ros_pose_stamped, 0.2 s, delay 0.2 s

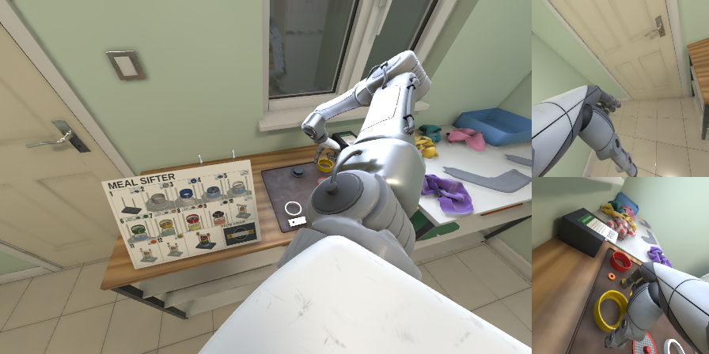R 295 -792 53, 0 0 -100, -76 -65 0, 62, tips 10 -2 134, 16 105 135, 7 47 80, -11 44 72. L 490 448 372, 0 0 -100, -100 0 0, 104, tips 9 10 133, 25 -112 135, 6 -113 135, -11 -113 131. Base. Head -51 45. Camera 103 -64 625, 44 -55 -71, -78 -62 0
right_pose: {position: {x: 0.2950, y: -0.7917, z: 0.0533}, orientation: {x: 0.909, y: -0.416, z: -0.002, w: 0.000}}
right_gripper: {position: 0.0619}
right_thumb: {thumb_x: 0.0099, thumb_y: -0.0024, thumb_z: 0.1338}
right_index: {index_x: 0.0162, index_y: 0.1045, index_z: 0.1353}
right_middle: {middle_x: 0.0067, middle_y: 0.0469, middle_z: 0.0802}
right_ring: {ring_x: -0.0108, ring_y: 0.0436, ring_z: 0.0716}
left_pose: {position: {x: 0.4898, y: 0.4483, z: 0.3720}, orientation: {x: 0.707, y: -0.707, z: 0.000, w: 0.001}}
left_gripper: {position: 0.1037}
left_thumb: {thumb_x: 0.0088, thumb_y: 0.0099, thumb_z: 0.1331}
left_index: {index_x: 0.0249, index_y: -0.1125, index_z: 0.1348}
left_middle: {middle_x: 0.0065, middle_y: -0.1126, middle_z: 0.1353}
left_ring: {ring_x: -0.0114, ring_y: -0.1133, ring_z: 0.1313}
base: {forward: 0.0000, left: 0.0000, turn_left: 0.000}
head: {pan: -0.898, tilt: 0.787}

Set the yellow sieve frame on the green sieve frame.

right_pose: {position: {x: 0.2945, y: -0.7920, z: 0.0325}, orientation: {x: 0.909, y: -0.417, z: -0.001, w: 0.001}}
right_gripper: {position: 0.0616}
right_thumb: {thumb_x: 0.0098, thumb_y: -0.0019, thumb_z: 0.1339}
right_index: {index_x: 0.0159, index_y: 0.1039, index_z: 0.1357}
right_middle: {middle_x: 0.0066, middle_y: 0.0469, middle_z: 0.0799}
right_ring: {ring_x: -0.0108, ring_y: 0.0436, ring_z: 0.0713}
left_pose: {position: {x: 0.4903, y: 0.4476, z: 0.3720}, orientation: {x: 0.707, y: -0.707, z: 0.000, w: 0.001}}
base: {forward: 0.0001, left: 0.0001, turn_left: 0.000}
head: {pan: -0.895, tilt: 0.786}
